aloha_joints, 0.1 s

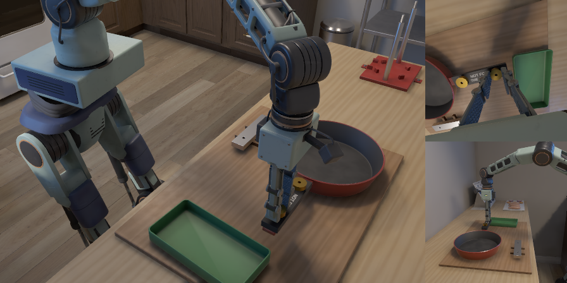R joints -2 60 -43 63 39 70 150, 635 -203 99, 0 0 -100, -14 -99 0, 27. Torso joints 399. Camera 763 -743 642, -35 72 -60, 90 45 1
[-0.040, 1.047, -0.753, 1.103, 0.680, 1.222, 2.614, 0.20, 0.399]

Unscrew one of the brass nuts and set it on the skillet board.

[0.002, 1.015, -0.654, 1.105, 0.589, 1.193, 2.135, 0.14, 0.399]
